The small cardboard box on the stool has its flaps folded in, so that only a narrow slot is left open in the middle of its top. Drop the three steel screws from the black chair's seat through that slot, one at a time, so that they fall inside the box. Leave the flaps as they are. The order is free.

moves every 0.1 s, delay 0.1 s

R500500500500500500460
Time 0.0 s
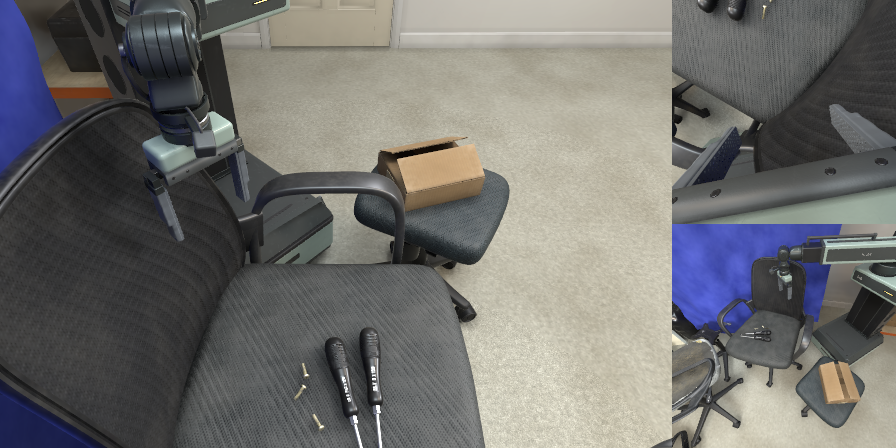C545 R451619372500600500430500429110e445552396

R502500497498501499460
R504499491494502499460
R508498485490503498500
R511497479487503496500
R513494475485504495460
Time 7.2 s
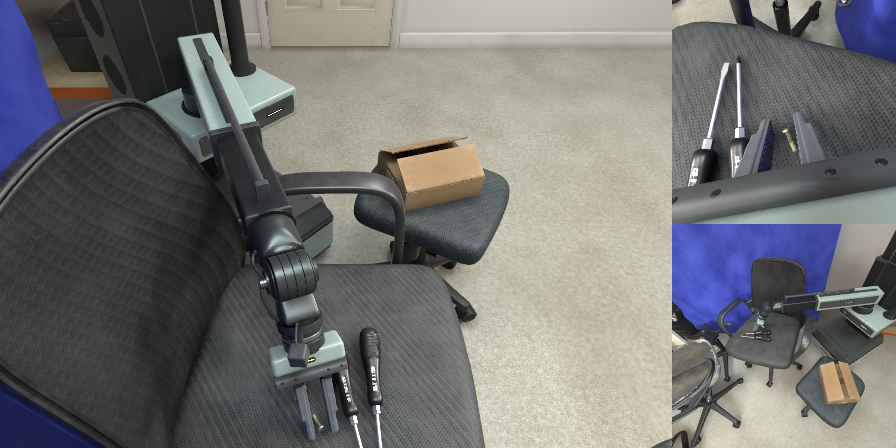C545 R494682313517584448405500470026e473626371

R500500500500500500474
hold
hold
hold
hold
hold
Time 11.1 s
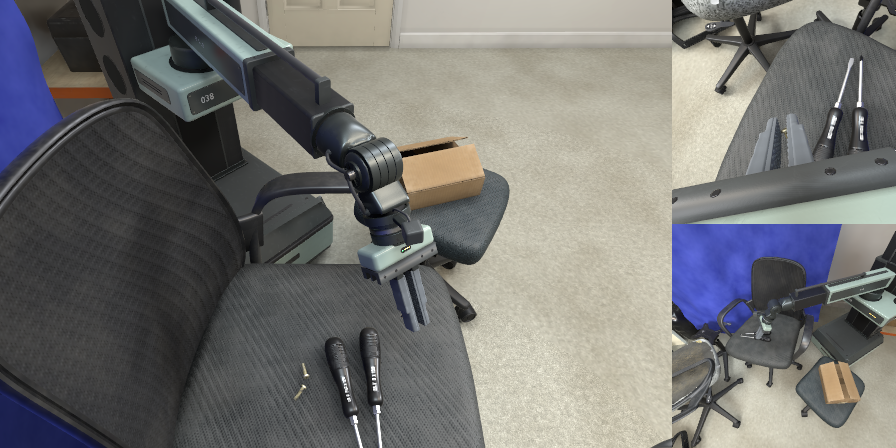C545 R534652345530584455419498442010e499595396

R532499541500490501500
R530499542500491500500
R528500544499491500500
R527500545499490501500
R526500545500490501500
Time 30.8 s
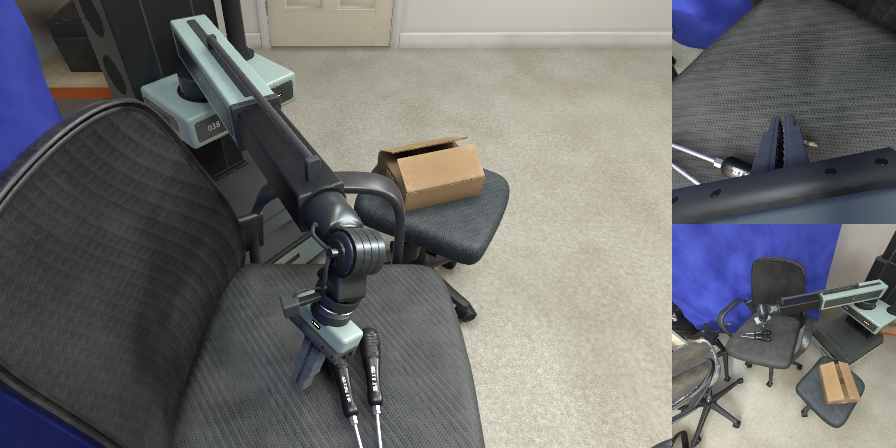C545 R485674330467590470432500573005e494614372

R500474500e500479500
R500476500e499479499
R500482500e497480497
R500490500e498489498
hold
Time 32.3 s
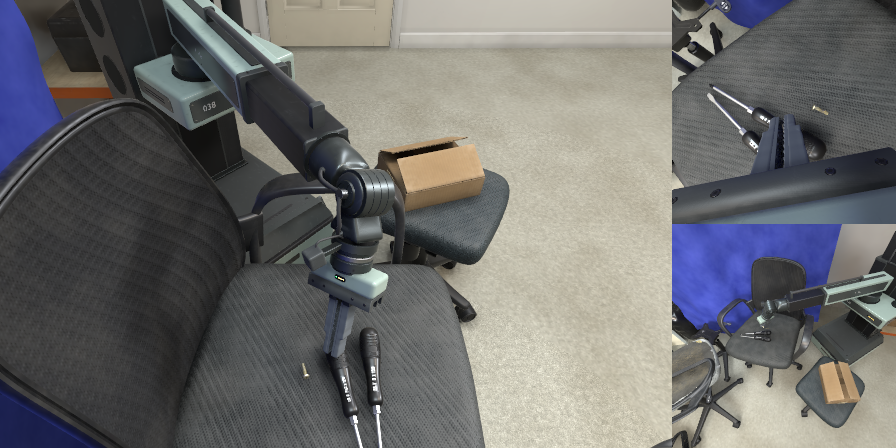C545 R500660338486589456416513552005e496601387

R533497520497483493500
R533498522498483494500
R533498523499483495500
R534498526499482496500
R534498528499482497500
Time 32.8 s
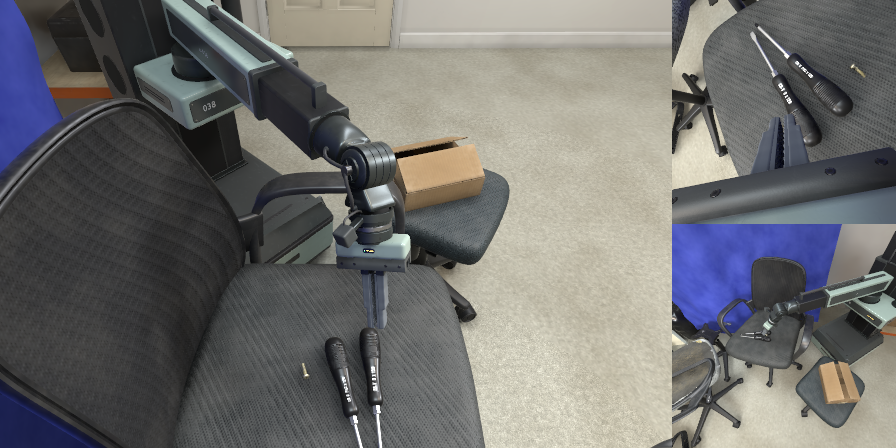C545 R519659350510587452405524522005e497601401

R534498529499482498500
R534499531499482499500
R532499533499482500500
R531499535498482500500
R530498536497482501500
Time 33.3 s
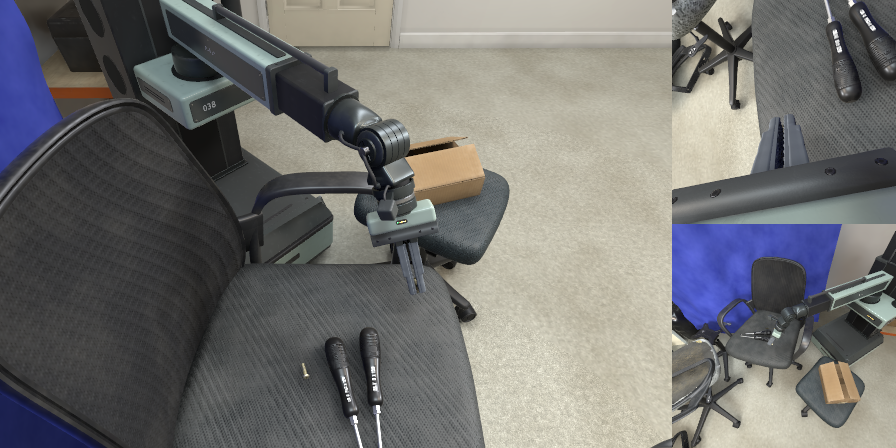C545 R538658367528585456404525488005e502601414

R529499537497483502500
R528499538498483503500
R527499539497482503500
R525499540496482503500
R523500541496483503500
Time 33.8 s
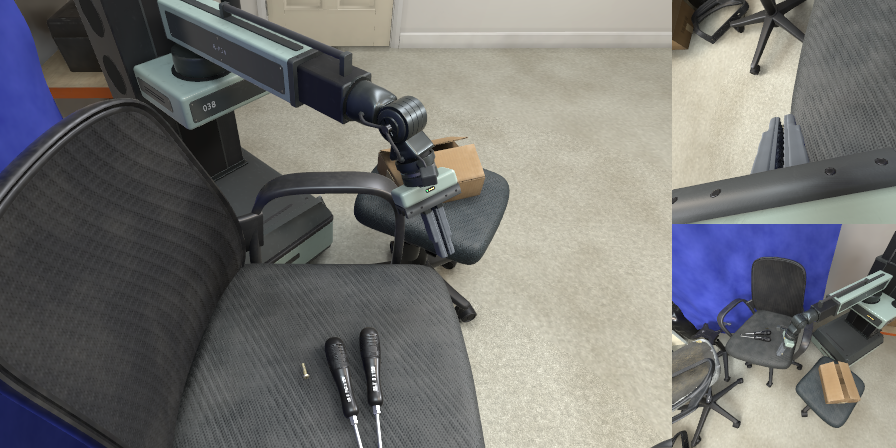C545 R553657388537584461412518455005e509601429

R520501542497483503500
R519501542497483504500
R518501543496483504500
R516501543496483504500
R514501544496483504500
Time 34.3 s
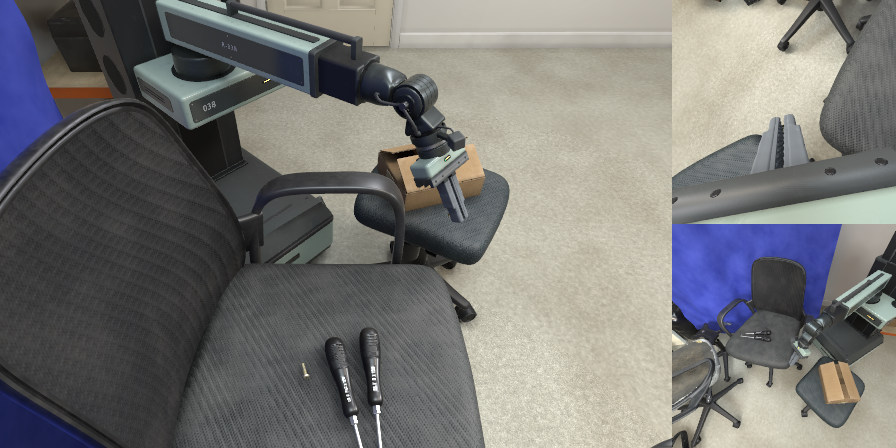C545 R564657412542585468430507429005e515601445

R512502544496483504500
R510502544497483504500
R509502545497483504500
R507503545497482504500
R505503544498482504500
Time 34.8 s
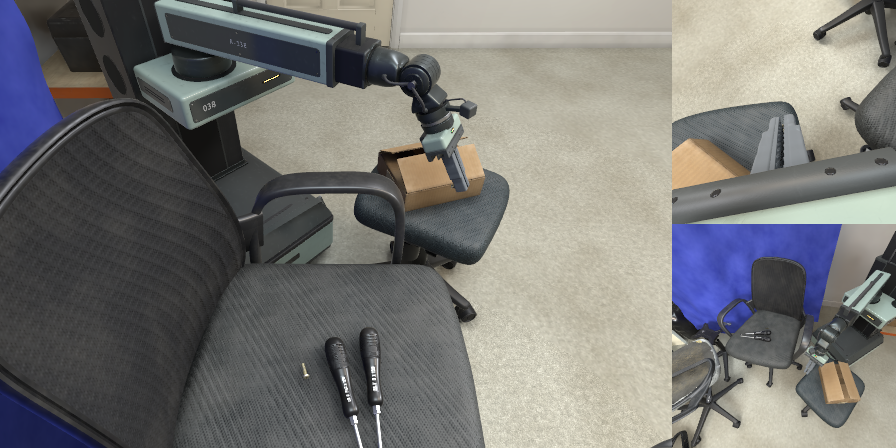C545 R571658436545586475457496410005e518601462

R503503544499483503500
R501503544499483503500
R499504543499482504500
R498504543500482504500
R496504542500482503500
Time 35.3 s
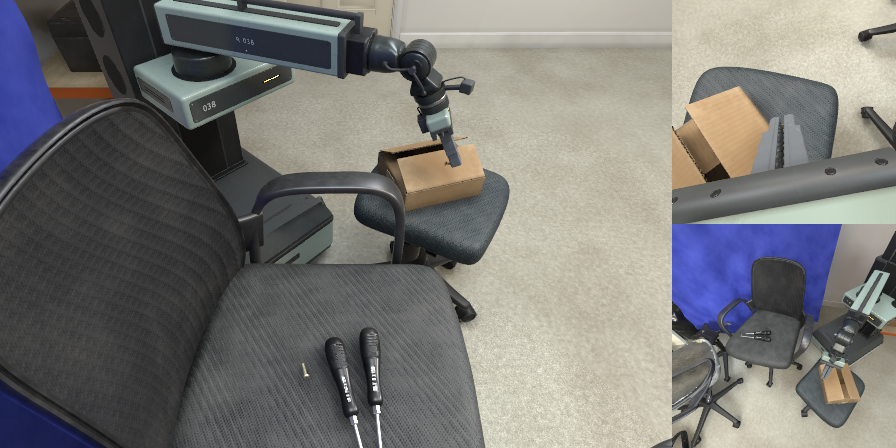C545 R571660461545589488490491401005e518601476

R494504541501482503500
R492504540502483504500
R492504538502483504500
R493503530502486504500
R495502519502491503500
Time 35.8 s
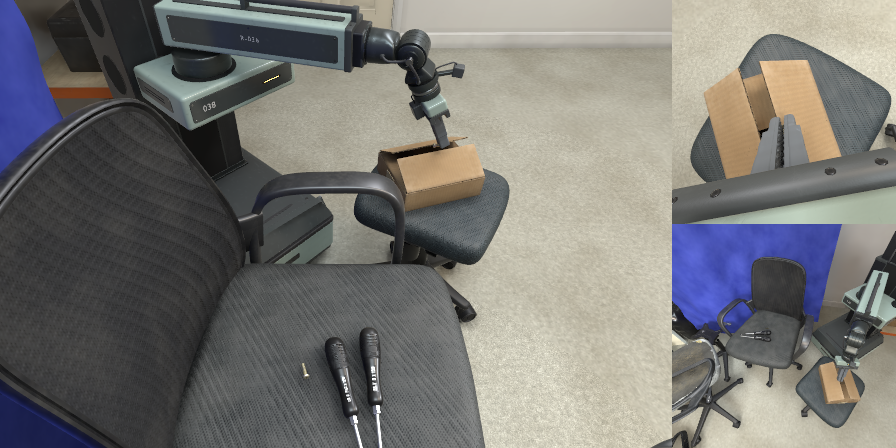C545 R568662483540591503523493403005e517601487

R497501509
R499500502500499501500
hold
R500499500
R500499500
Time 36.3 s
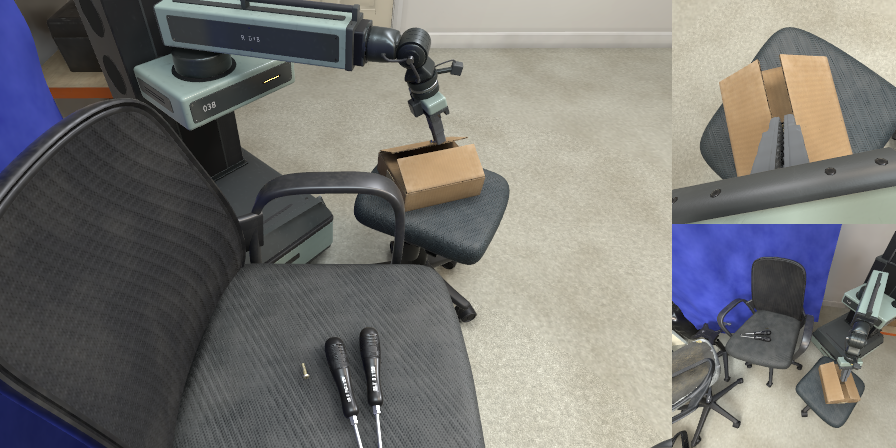C545 R567663486538592506529494404005e517601489

hold
R500502500501500502500
R500505500503499507500
R501506500503499508522
hold
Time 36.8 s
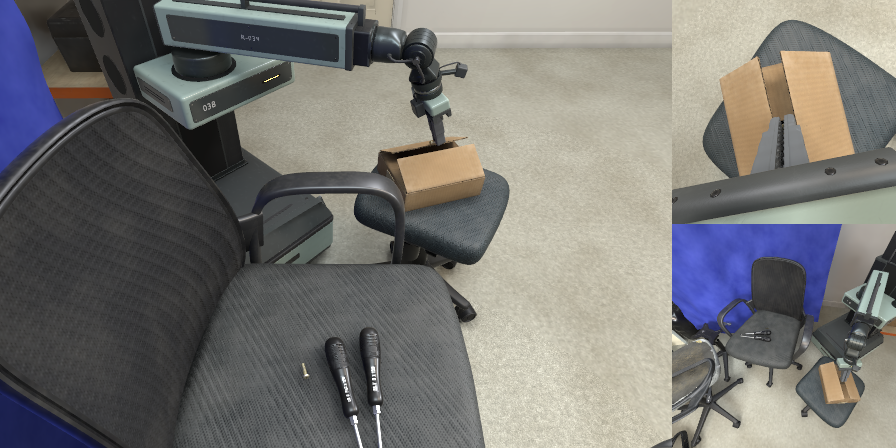C545 R567664486532594509530499405005e520601487

hold
R499500500
hold
hold
hold
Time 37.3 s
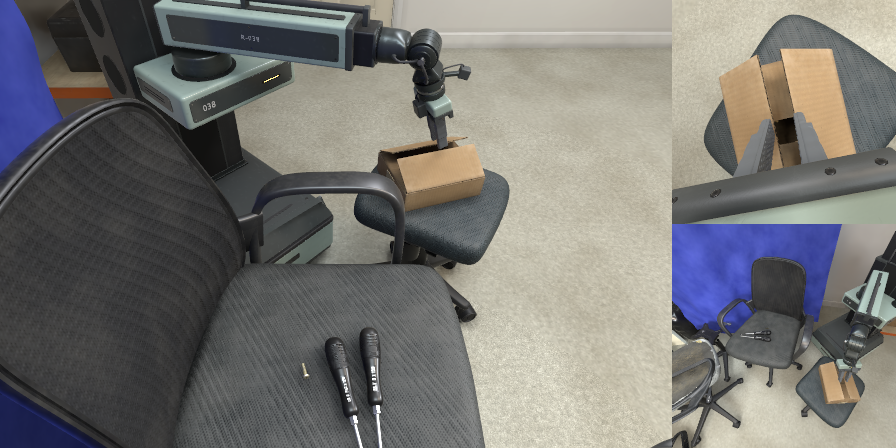C545 R567664486530595509530500405027e523601487

hold
hold
hold
hold
hold
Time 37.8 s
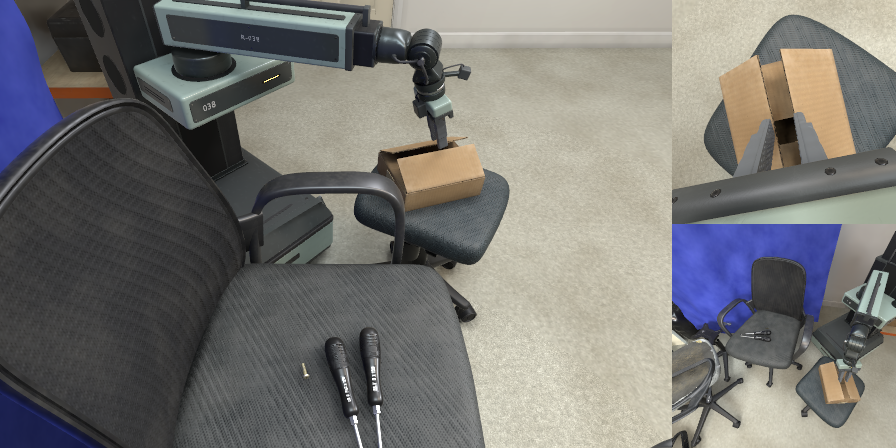C545 R567664486530595509530500405027e523601487

hold
hold
R500500499
R502499495499503497500
R505497489498507495500
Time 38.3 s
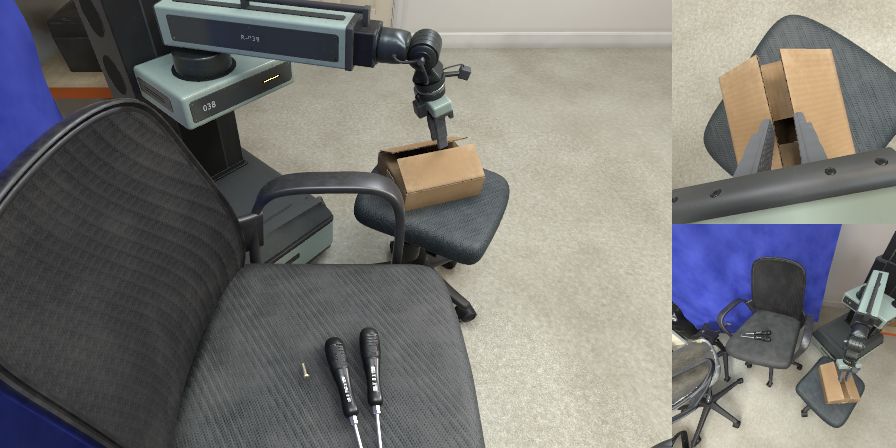C545 R567664486531595509529500404027e523601486

R509494479497510493500
R512492469496513491500
R513491460496515491500
R513492453497516492500
R511493449497515494500
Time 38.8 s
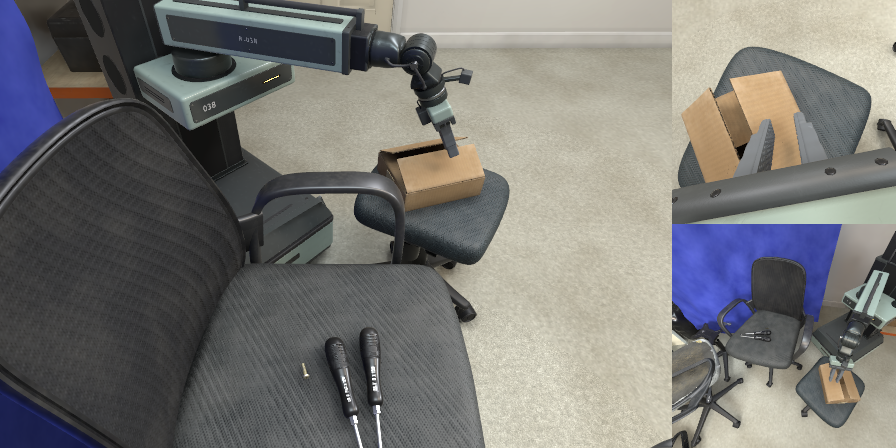C545 R573661470544590495506491401027e519601482

R509494447497514495500
R506495446498513496500
R502496446499513497500
R499496446499513498500
R496497446499512498500
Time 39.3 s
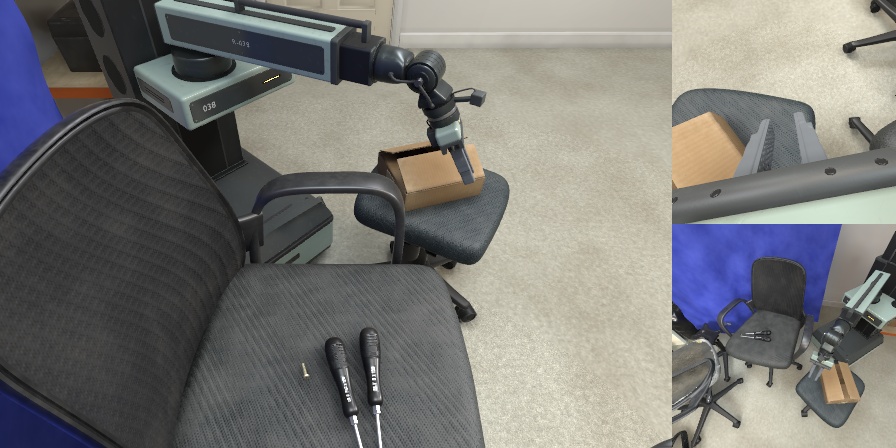C545 R576658440548586481480489403027e521601466

R493498447499511498500
R490498448500511499500
R487499449500511499500
R485499449500511499500
R482499450500511499500
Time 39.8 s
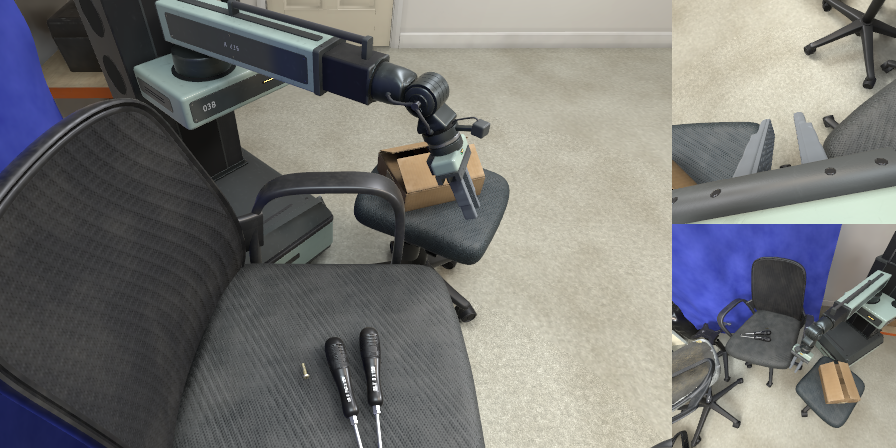C545 R570658411545585471460491409027e520601446

R479499452501511500500
R476499453501511500500
R474499454500511499500
R471500456500511499500
R468500457500511499500
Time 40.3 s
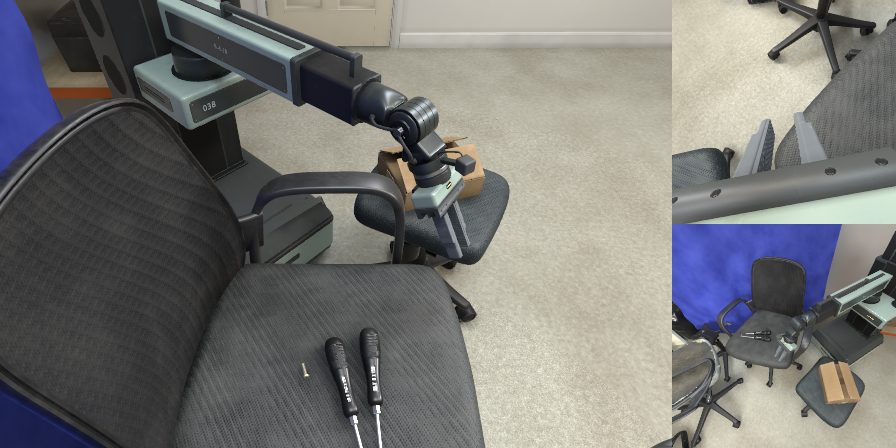C545 R557657385539585464441493419027e513601427

R466499459501511499500
R465499461501511499500
R462499463500511499500
R460499465499511499500
R459498468499511498500
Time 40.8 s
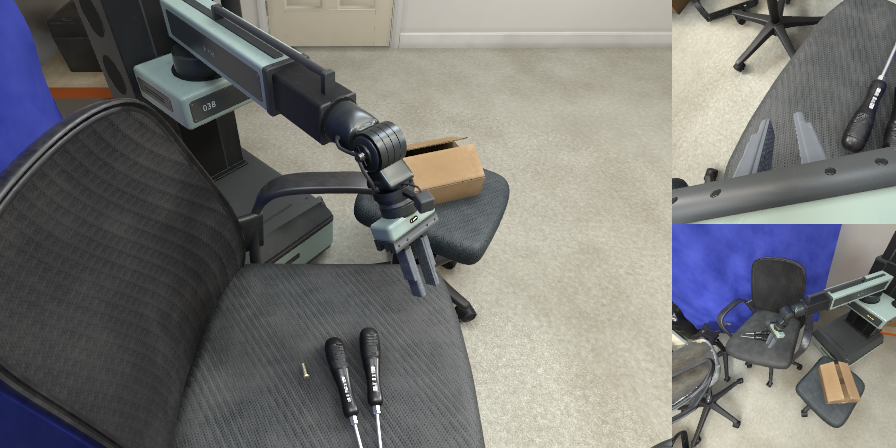C545 R537657363534585458426496433027e500601411

R457498470499511498500
R455498473499511498500
R454497475498512498500
R452495477497512498500
R451495480496512498500
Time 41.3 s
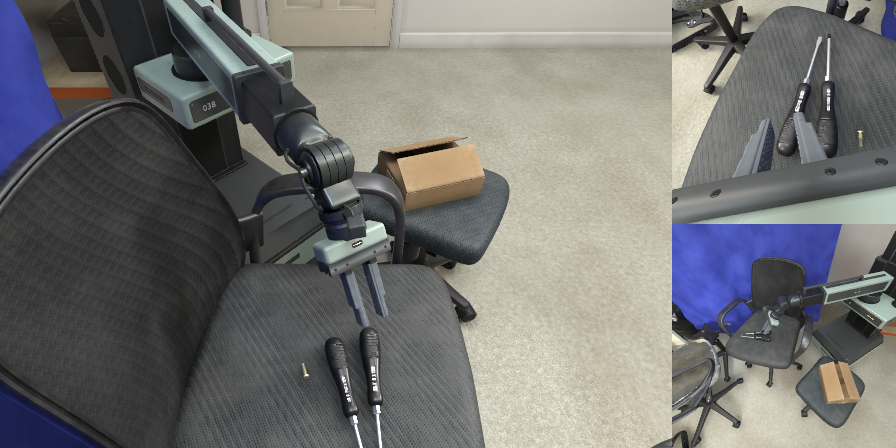C545 R512656348527582450413499450027e483601403

R450494483496512497500
R452492486495512497500
R461492490495510499500
R473494494497507500500
R487497497
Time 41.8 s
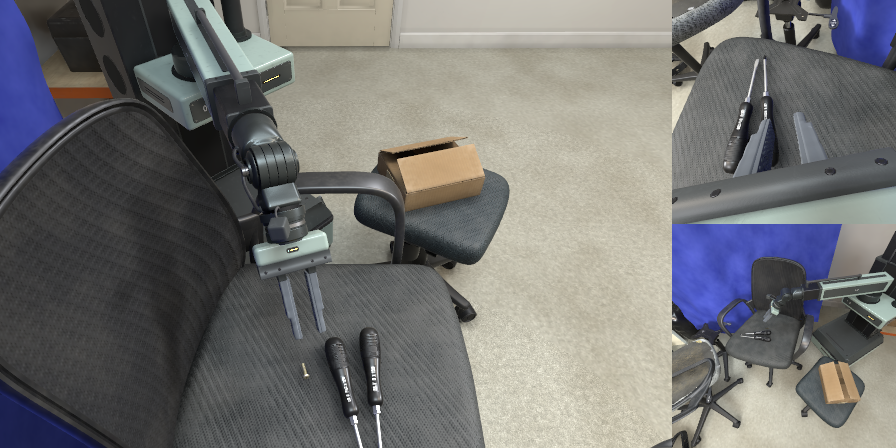C545 R488652340520577439405500469027e465601403

R496499499499501500500
hold
hold
hold
R500504501e501504501
R500511501e500511501
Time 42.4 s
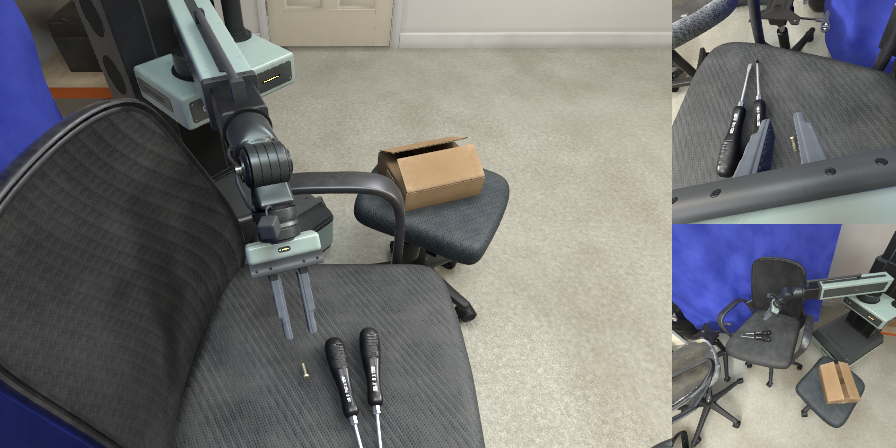C545 R486652340519576438404500470027e463601404

R500519500e501518499
R500525500e501521497
R500528500e502522496
R500527500e501522497
R500525500e501521498
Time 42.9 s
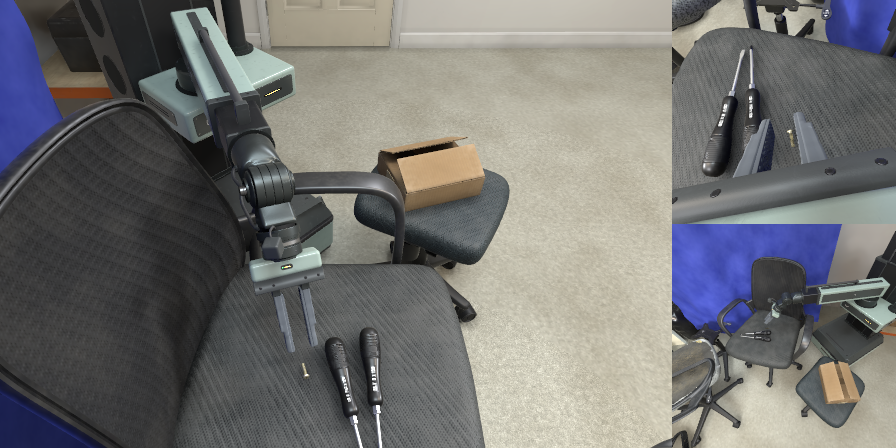C545 R486664340519577439404500470027e463610403

R500524500e501521499
R500525500e501521499
R500523500e500521500
R500517500e499520503
hold
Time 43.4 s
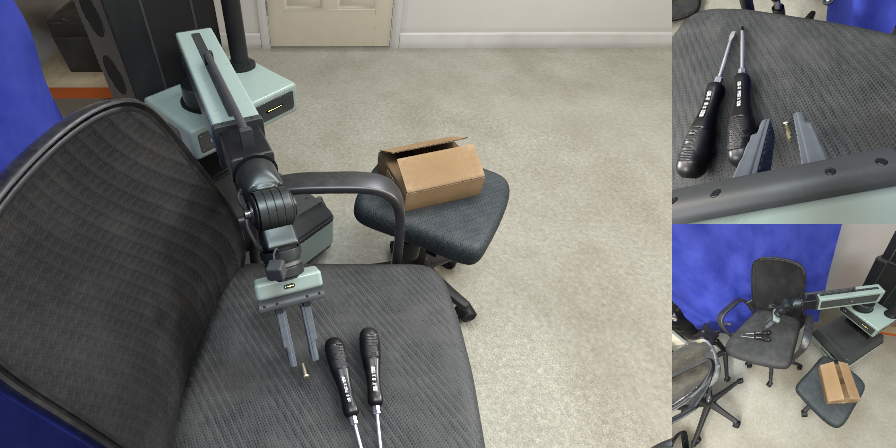C545 R486676340519577439404500470027e463623403

hold
hold
hold
hold
R502504495502500501500
R503508490505500501500
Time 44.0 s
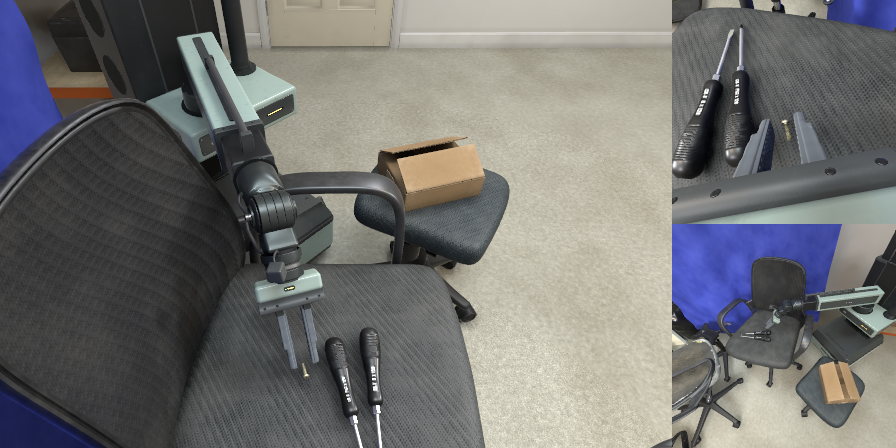C545 R486677340519576438404500470027e463626404

R503510489507500502500
R502511491507500502500
R502509495507500502500
R501507498506500502500
hold
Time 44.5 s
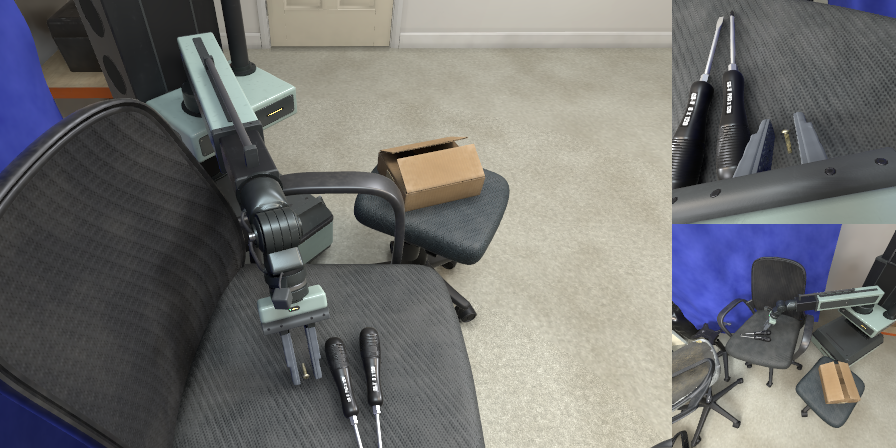C545 R487682335516584448404500470027e466626393

hold
hold
R500501500500500500474
hold
R500500500
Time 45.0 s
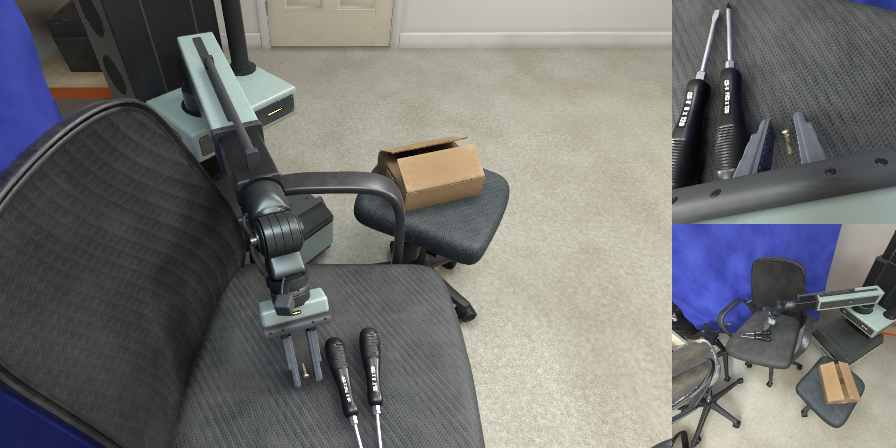C545 R487683335516585450404500470027e467626391

hold
hold
hold
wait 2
R500497500
R500492500e499492501
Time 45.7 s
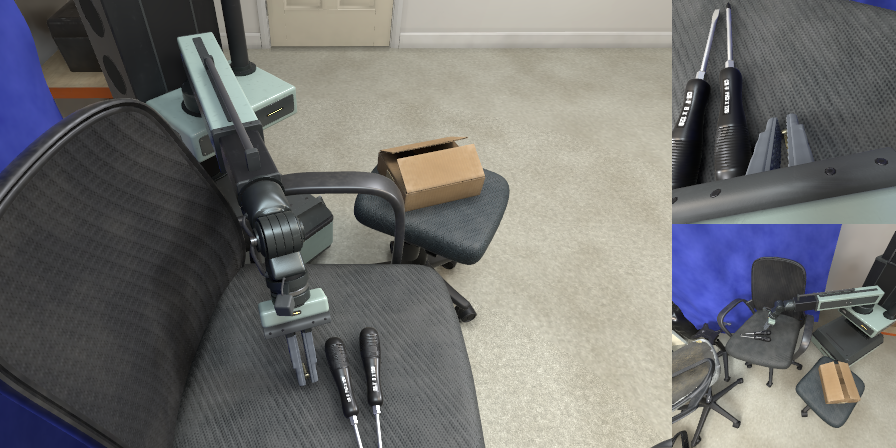C545 R487683335515585450404500470010e467626391

R500484500e499485500
R500478500e499480502
R500472500e498478504
R500471500e498478505
R500473500e498479503
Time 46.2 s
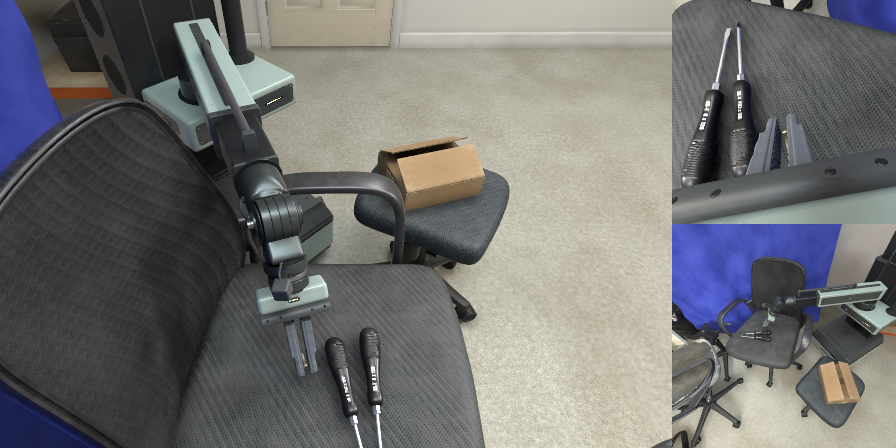C545 R487672335516584449404500470010e467617392

R500474500e499479501
R500474500e499479501
R500475500e499479500
R500480500e501479496
R500489500e501486496
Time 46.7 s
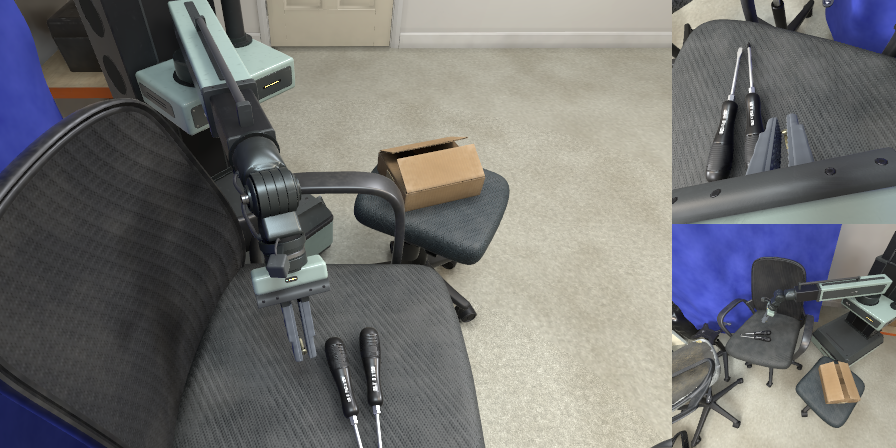C545 R487660335516584449404500470010e466604392

R500497500
hold
hold
hold
R512500503500497500500
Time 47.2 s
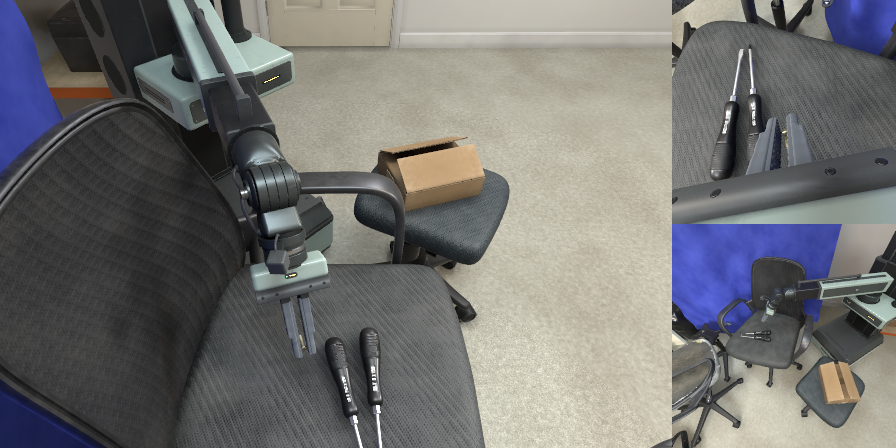C545 R487658335516585450404500470010e467601392

R526500506500494500500
R538500510500491500500
R546500514500489500500
R549500517500488501500
R548500519500488501500
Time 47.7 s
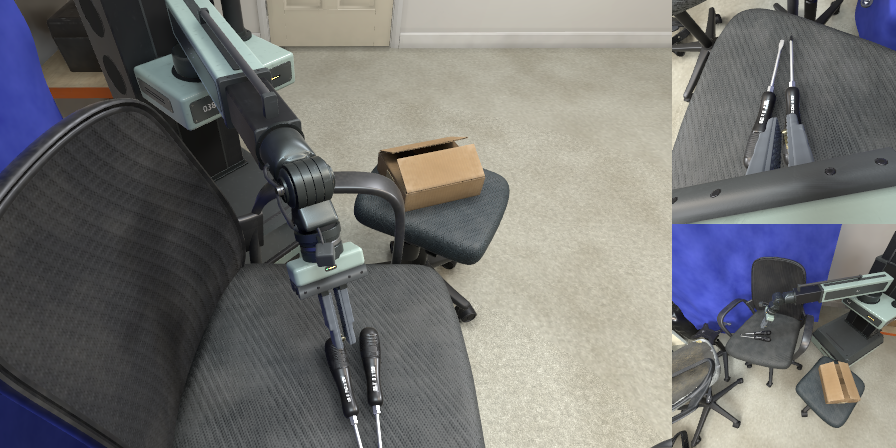C545 R506658340522585453410499457010e477601393

R547499522500488500500
R546499525499488500500
R544499528499489501500
R543499529499489501500
R541499531499488501500
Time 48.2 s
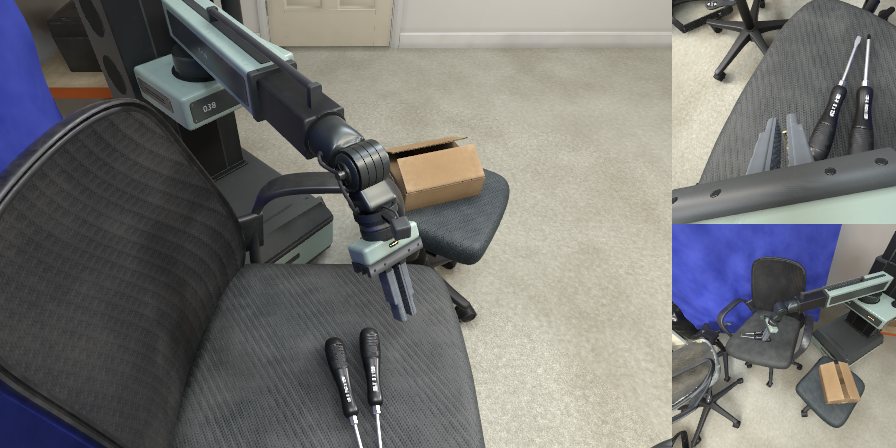C545 R531658354530585457422496438010e495601401

R540499534499488501500
R538499536499489501500
R535499537499489501500
R533499539499488501500
R532499541499488501500
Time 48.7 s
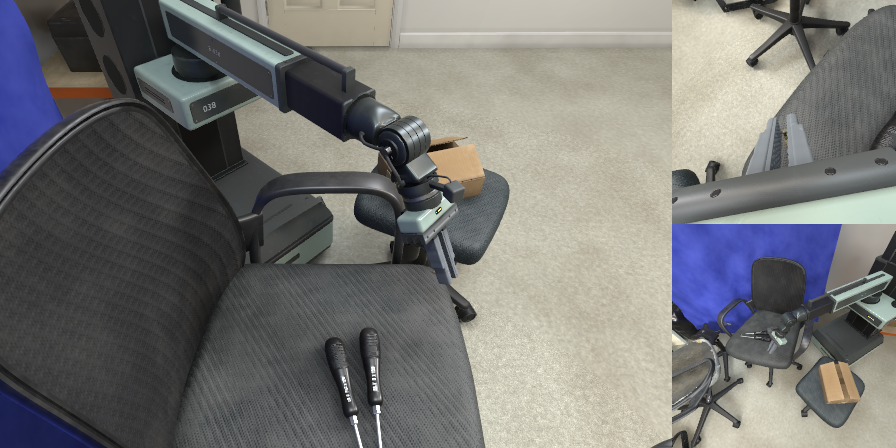C545 R553658373537585462437492423010e509601415

R530499542498489501500
R527499544499489501500
R525500546499488501500
R523500547499488501500
R520500548499489501500
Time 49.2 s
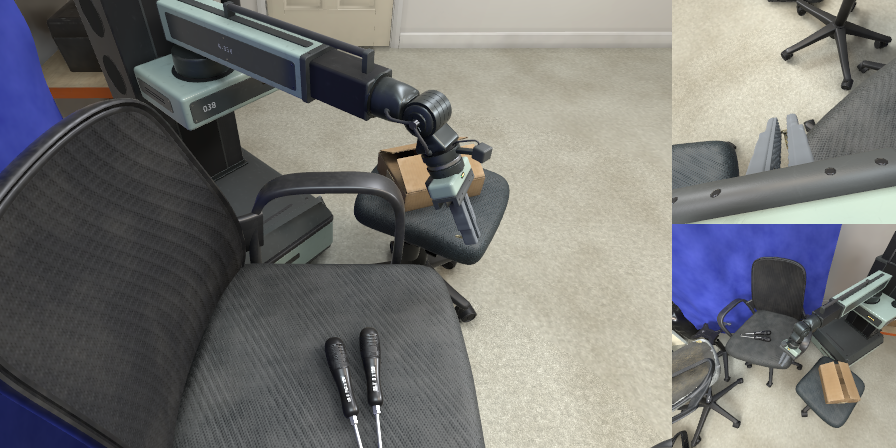C545 R568658398542585467456488411010e519601433

R517501549499489501500
R514501550500488502500
R512501550500488502500
R509501551500488502500
R506502551501488502500
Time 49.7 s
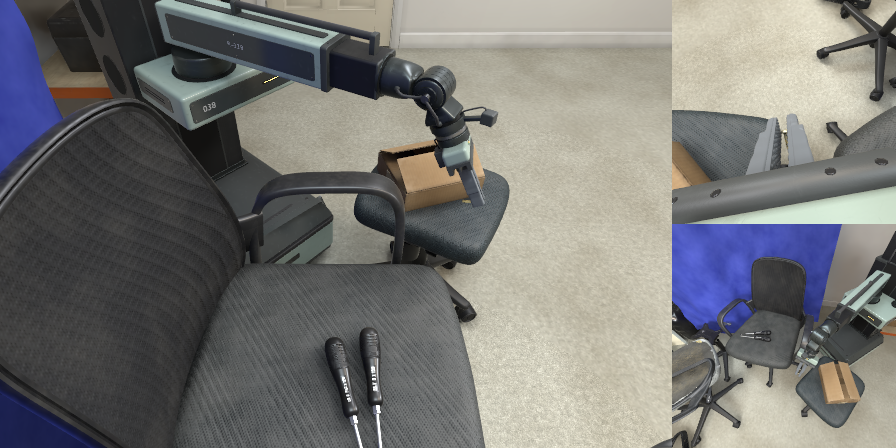C545 R577658425546585475476485404010e524601452

R503502551501488502500
R501503552501488502500
R497503553502488502500
R494503552503487503500
R491504552503487503500
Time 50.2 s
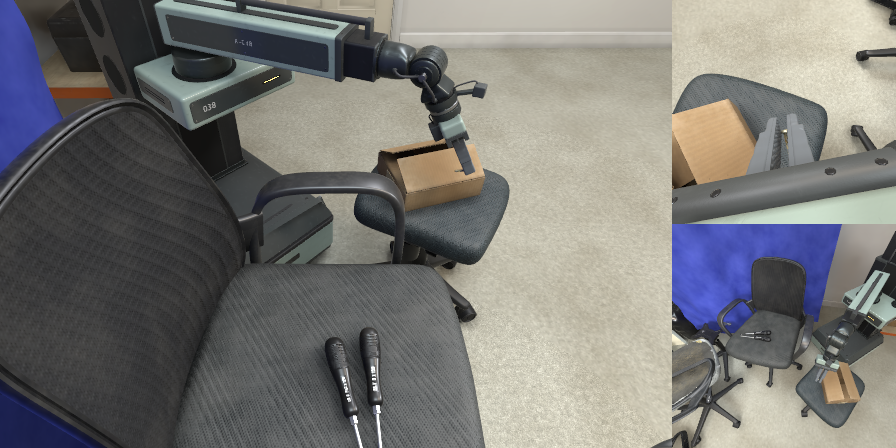C545 R577660454547587487499485401010e523601471

R489505551503487504500
R486505551504487504500
R484504548504487505500
R485504538503490504500
R489503525503493503500
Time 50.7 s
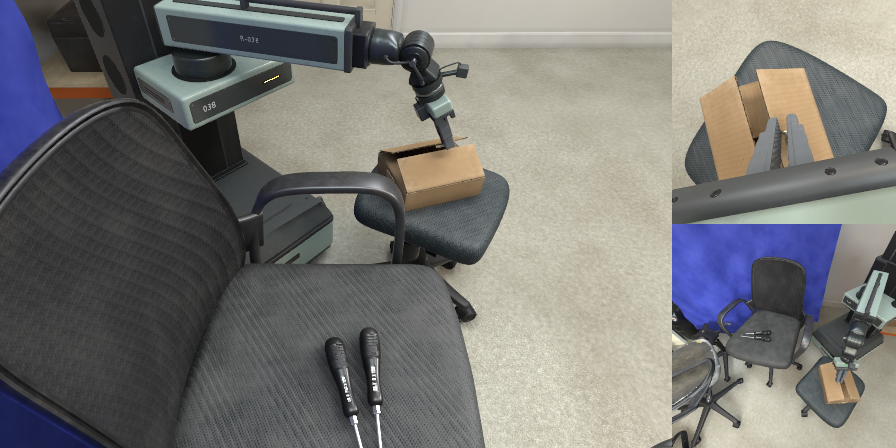C545 R570662482542591502524491403010e518601486

R494502513502496502500
hold
hold
hold
hold
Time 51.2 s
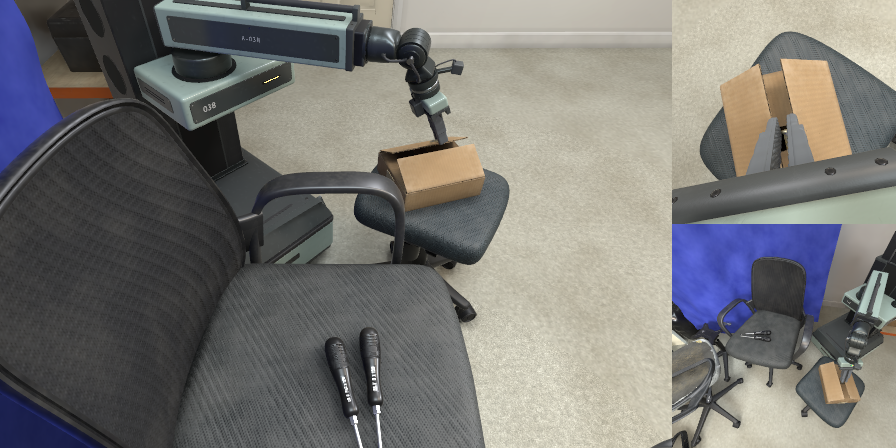C545 R568663487540592506529494404010e517601489

R500503500502500505500
R500506500504499509540
R500504500503499507540
R500501500501500502540
R500500500500500500540
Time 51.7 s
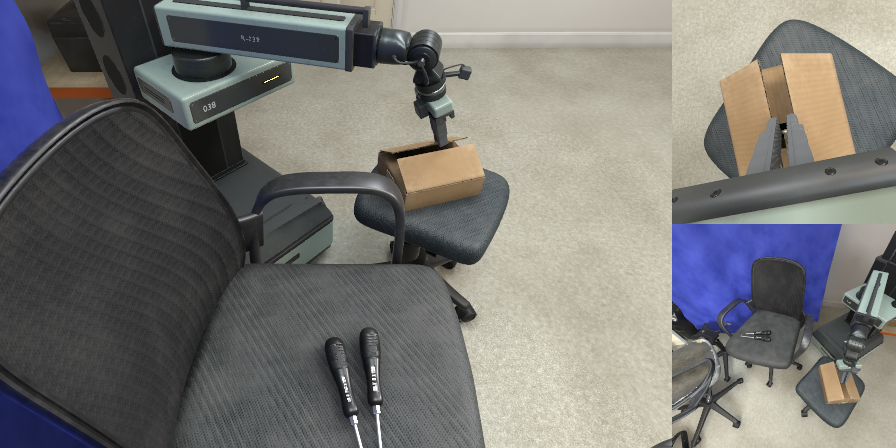C545 R568664487531594510530500405018e523601486

R500500500500500500540
R500500500500500500540
R500500500500500500540
R500500500500500500540
R500500500500500500540
